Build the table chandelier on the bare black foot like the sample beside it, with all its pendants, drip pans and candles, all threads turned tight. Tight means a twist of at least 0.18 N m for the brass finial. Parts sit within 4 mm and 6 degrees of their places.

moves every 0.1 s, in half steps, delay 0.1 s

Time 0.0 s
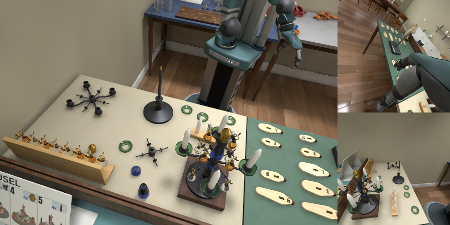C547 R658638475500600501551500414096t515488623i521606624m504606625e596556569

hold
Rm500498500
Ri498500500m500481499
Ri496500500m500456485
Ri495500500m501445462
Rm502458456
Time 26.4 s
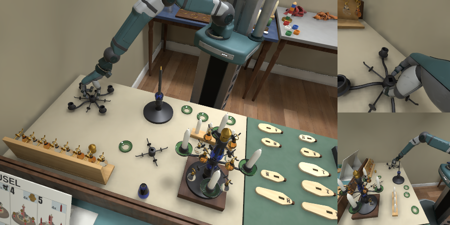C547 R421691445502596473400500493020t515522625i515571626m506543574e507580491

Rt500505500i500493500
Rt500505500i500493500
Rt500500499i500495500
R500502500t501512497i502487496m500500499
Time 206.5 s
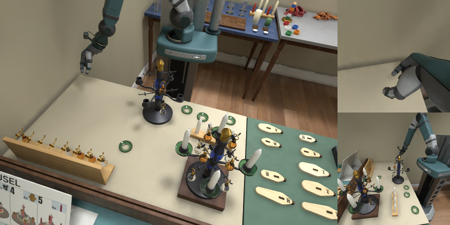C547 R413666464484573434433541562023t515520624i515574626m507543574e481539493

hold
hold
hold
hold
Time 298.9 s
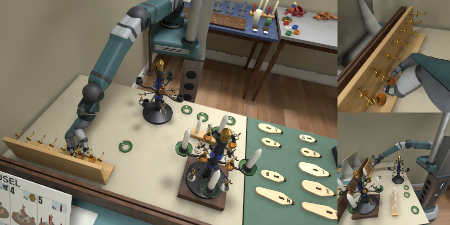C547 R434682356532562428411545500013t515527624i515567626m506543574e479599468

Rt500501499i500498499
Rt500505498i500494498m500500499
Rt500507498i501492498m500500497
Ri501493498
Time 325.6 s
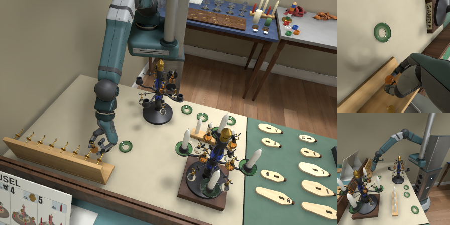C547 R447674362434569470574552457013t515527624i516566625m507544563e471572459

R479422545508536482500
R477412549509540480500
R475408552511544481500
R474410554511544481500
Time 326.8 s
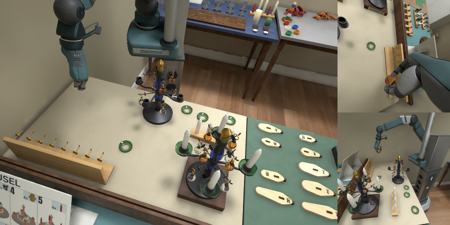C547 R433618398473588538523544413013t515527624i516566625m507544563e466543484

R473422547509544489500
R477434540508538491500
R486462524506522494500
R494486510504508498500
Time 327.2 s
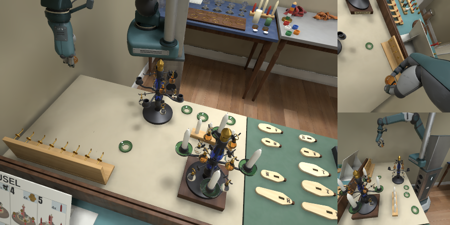C547 R430607405487588546506547412013t515527624i516566625m507544563e465540488

hold
hold
B500500499
B500500489
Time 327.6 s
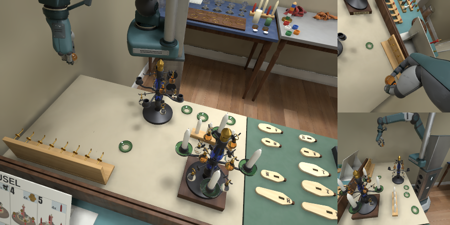C547 R430607405488588547506548412013t515527624i516566625m507544563e464541488

B500500471
R497500501 B500500453
R496500502 B500500444
B500500444
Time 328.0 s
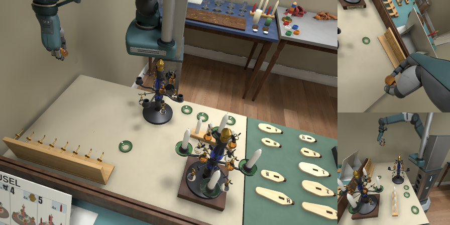C547 R412607416494587548494548412013t515527624i516566625m507544563e459541492

B500500454
B500500471
B498500490
R504500498 B493500500
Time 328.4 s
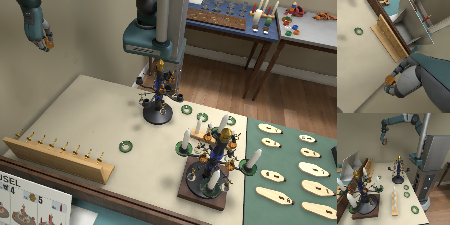C547 R404607422498588548488548413013t515527624i516566625m507544563e455541496

B483500502
B473500502
B463500502
B455500502
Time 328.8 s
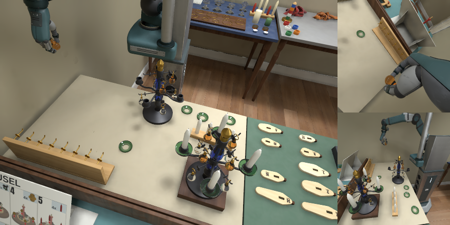C547 R415607420497588548488548413013t515527624i516566625m507544563e466541494

B448500501
B442500500
B436500500
B432500500
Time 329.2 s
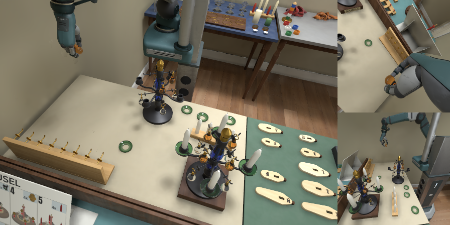C547 R438607415497588548488548413013t515527624i516566625m507544563e489541489

B429500500
B428500500
B428500500
B430500500
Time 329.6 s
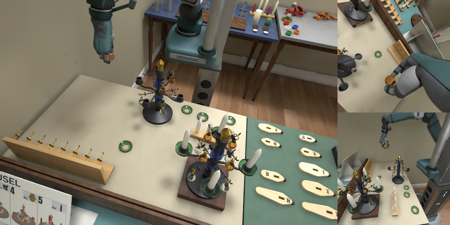C547 R468607409497588548488548413013t515527624i516566625m507544563e518541483

B433500500
B437500500
B442500500
B448500500
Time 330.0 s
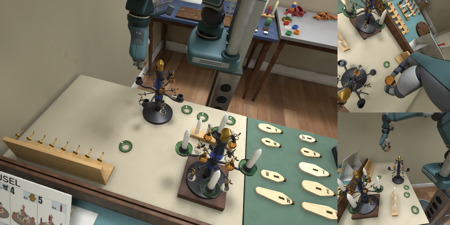C547 R494607403497588548488548413013t515527624i516566625m507544563e544541477

B456500500
B465500500
B474500500
B484500500
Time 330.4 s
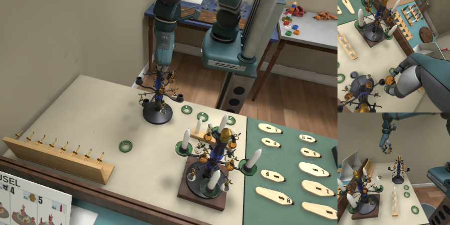C547 R509607400497588548488548413013t515527624i516566625m507544563e560541474

B493500500
B499500505
B501500515
B500500528
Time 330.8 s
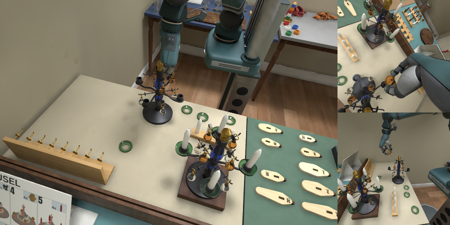C547 R512607398496588548490548413013t515527624i516566625m507544563e562541473

B500500540
R503498499 B500500550
B500500559
R500500500 B500500567
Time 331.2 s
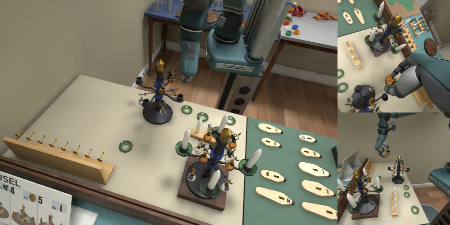C547 R529607386490588547502548412013t515527624i516566625m507544563e568541467

R503500499 B500500573
R503500499 B500500577
B500500580
B500500582
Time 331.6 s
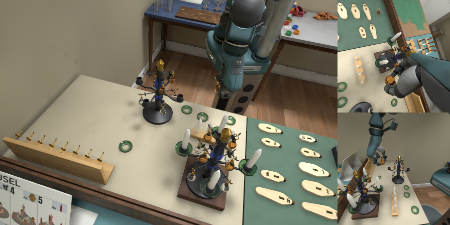C547 R559607373480588544521548415013t515527624i516566625m507544563e579541460

B500500581
B500500578
B500500573
B500500567
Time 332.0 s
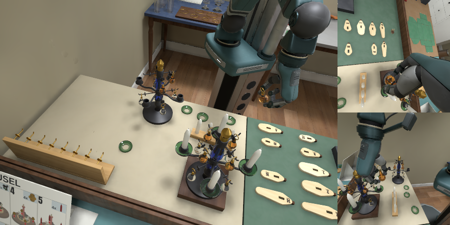C547 R592607366470587538540548422013t515527624i516566625m507544563e591541456

Rt502506499m500501499 B500500560
B500500551
R497498501 B500500540
B500500529
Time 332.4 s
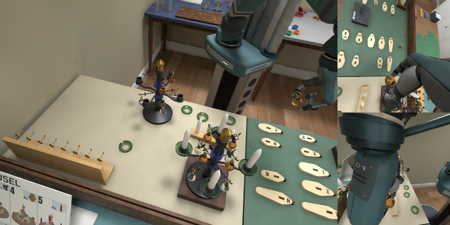C547 R614607366465587533551548429013t516527624i516566625m507545562e600541455

B499500518
hold
R497500501
hold
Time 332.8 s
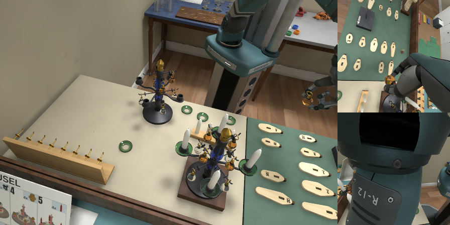C547 R619607367464587532554548430013t516527624i516566625m507545562e602541455

hold
hold
R479498504504514500500
R453498510510528499500
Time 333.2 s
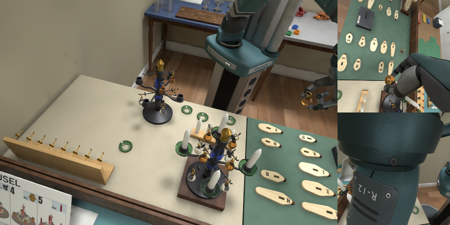C547 R617607367465587534551548429013t516527624i516566625m507545562e601541455

R426498513513544498500
R409500517515554497500
R399504518517560498500
R395510518519562499500t499506499i500493499
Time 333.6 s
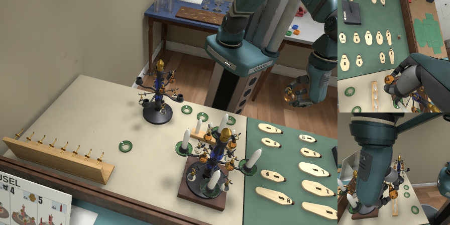C547 R598607372485582555520557420013t516528624i516566625m507545562e594541454

R394516520519564499500
R396518521516564500500
R397522522516562500500t500507499i501492498
R397524522516562500500
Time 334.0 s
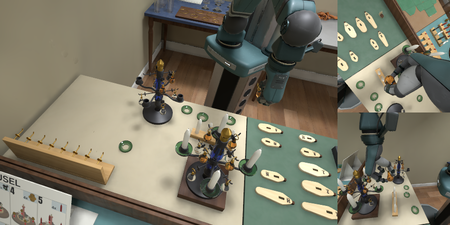C547 R580610376510575565488566426013t515528624i515565625m507545562e585542452

R398528520518562501500
R400530521518562501500
R399534523517562503500
R399534523517564503500
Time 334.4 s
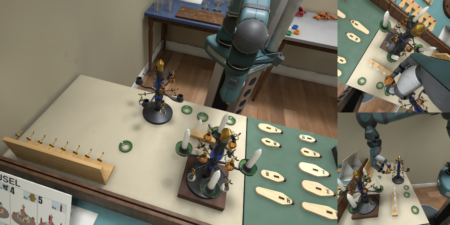C547 R559617381540567563457574448013t515528624i515565625m507545562e574546450

R399536523517562503500
R400538526519562504500
R400540526519562504500
R402540527519562504500
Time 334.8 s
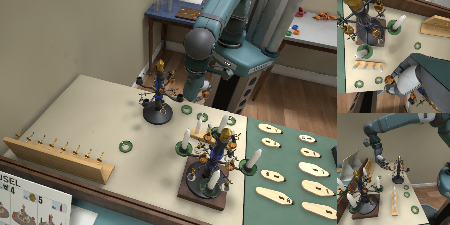C547 R538624386564561547439577483013t515528624i515565625m507545562e562553448

R401540528520560505500
R404540530520560505500
R405538533522560506500
R407536537522560506500
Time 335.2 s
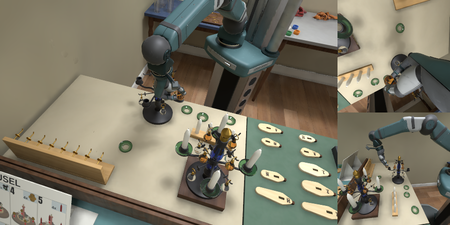C547 R515633393579558521439574528012t515528624i515565625m507545562e548564447

R412534541524560507500
R416532546524560507500
R421528549525560509500
R427526555525560509500
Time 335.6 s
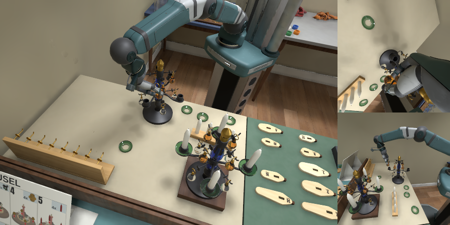C547 R499639401580560498453565560012t515528624i515565625m507545562e536575450

R435522562525560509500
R444516569525558509500
R457508575525556509500
R471502575524554511500
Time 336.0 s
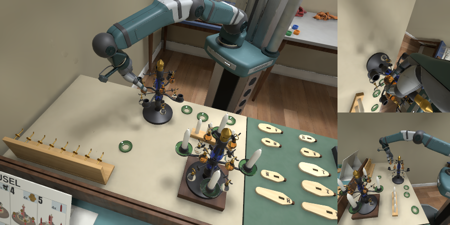C547 R486643415570567477480549585012t515528624i515565625m507545562e528577457

R485500563517542510500
R493498544512528507500
R500498521507516504500
hold
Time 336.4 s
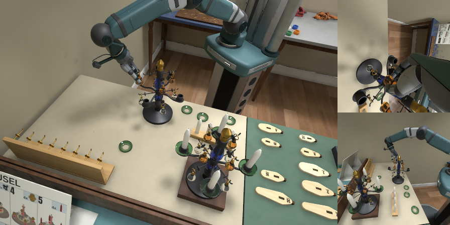C547 R483643426560574469499540592012t515528624i515565625m507545562e528570463

R502500497
hold
R503500499
R510502499500498500500
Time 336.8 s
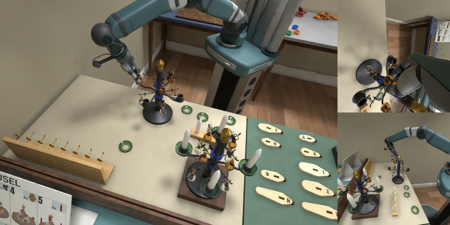C547 R483643425560574469499539592012t515528624i515565625m507545562e528570463

R518504497500496500500
R522506499
R523506504500498500500
R523508508500498500500t500508498
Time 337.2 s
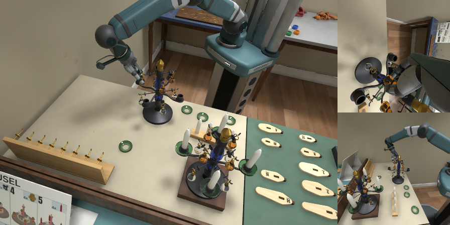C547 R487645425561574470497540592012t515528624i515565625m507545562e531566463

R521510508
R511512504
R503510502
R500508500
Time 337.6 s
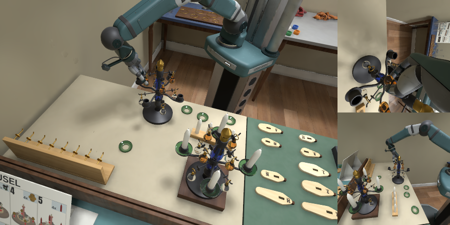C547 R490646426561574470497540592012t514528624i515565625m507545562e532564464

hold
hold
hold
R500500500
hold
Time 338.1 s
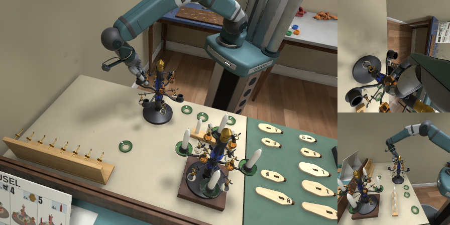C547 R490647426561574470497540592012t513527624i515564625m507545562e532564464

hold
hold
R500500500
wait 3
R500502500t502506499i501496499
R500506500t500502500i500499500
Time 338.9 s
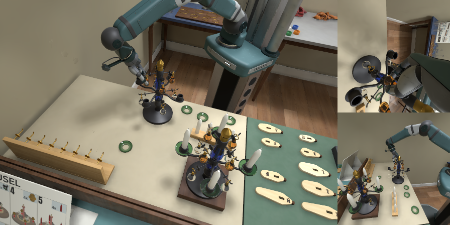C547 R490646426561574470497540592012t514527624i515564625m507545562e532564464

R500508496500498500500t500499500i500501500
R501508491t500497500i500504500
Rt501495500i500506500m500500501
Rt501494500i500507500m500499505
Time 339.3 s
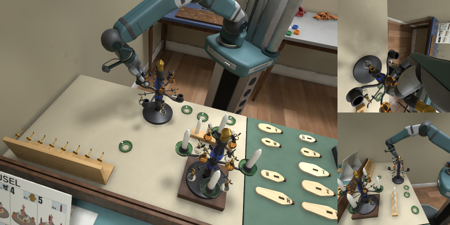C547 R490648425561574471496539592018t514524624i515568625m507545562e532565463

Rt501496500m500499506
Rm500500506
Rt501500500m500500506
Rm500500505
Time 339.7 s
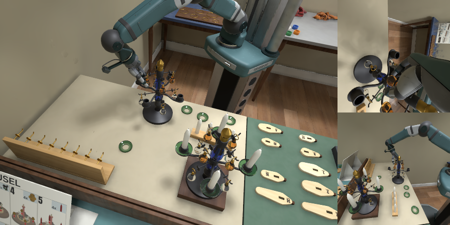C547 R490648425561574471496540592023t514520624i515573625m507544569e532565463

Rm500499504
R497496501
R486484508498506503500
R476470518497510510500
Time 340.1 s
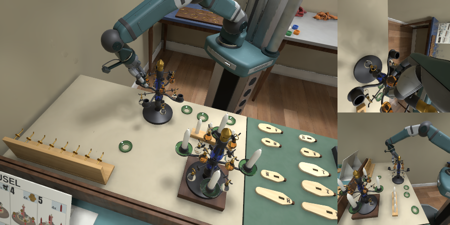C547 R490647425561574471496540592023t515520624i515573625m507543574e532565463

R477470524494516518500
R486480524495520525500
R492488521493522528500
R495490520493524528500
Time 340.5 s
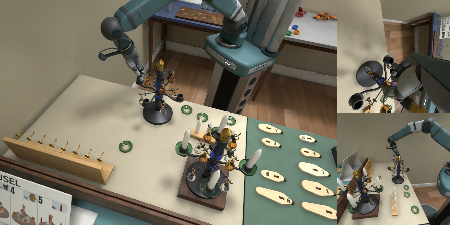C547 R485642430546580461502543590023t515520624i515573625m507543574e536554470

R495490520491524527500
R493490519491524527500
R493490519490522526500
R493490519491522525500
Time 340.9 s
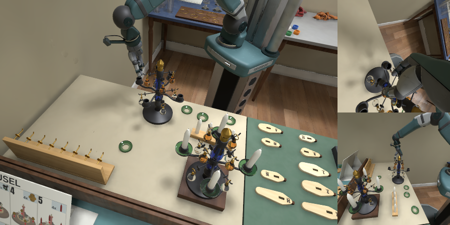C547 R483641434521584450508549587023t515520624i515573625m507543574e544544477

R495492516491518520500
R497496510494514515500
R500498504
R499500502499502502500
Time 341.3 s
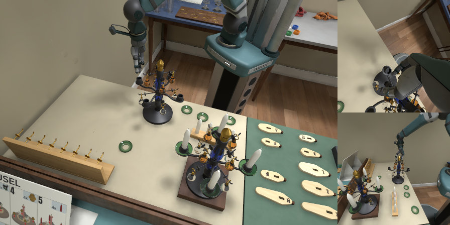C547 R481639437504583444511555583023t515520624i515573625m507543574e549540480

hold
hold
R499498486505494491500
R495498472510488483500
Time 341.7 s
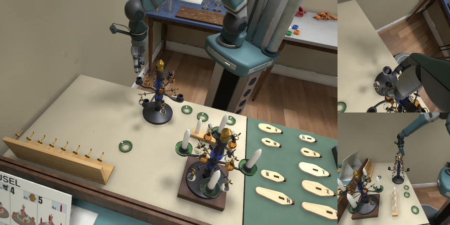C547 R481639436506583445511554583023t515520624i515573625m507543574e548540480

R490502457512484475500
R492504454514482471500
R501510466513480469500
R510516483511478469500
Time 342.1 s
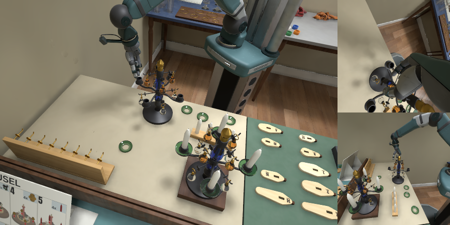C547 R481640428529585456509544589023t515520624i515573625m507543574e538553470

R516514496508476470500
R521510500505476471500
R526516499504478472500
R528524495504482477500
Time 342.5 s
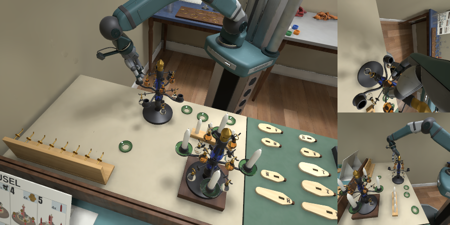C547 R486643427553578467503538592023t515520624i515573625m507543574e532562465

R526526494503488488500
R520522493500494496500
R511512497
hold
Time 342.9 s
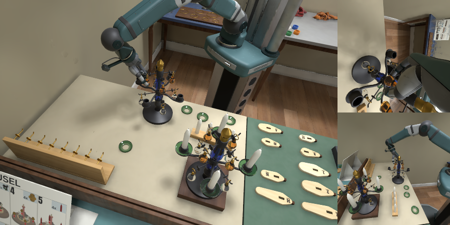C547 R491647426560575471499537593023t515520624i515573625m507543574e532564463

R500500500500500500500
R500500500
Rt500505500i500496500
hold
Rt500505500i500496500
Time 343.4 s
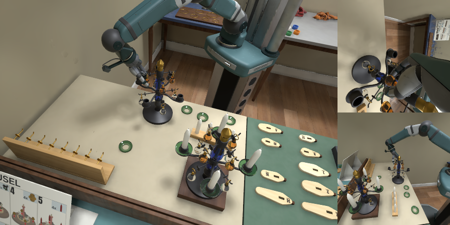C547 R491647426560575471499537593018t515524624i515570625m507543574e532564463

Rt500505500i500496500
Rt500504500i500496500
Rt500504500i500496500
Rt500501500i500499500
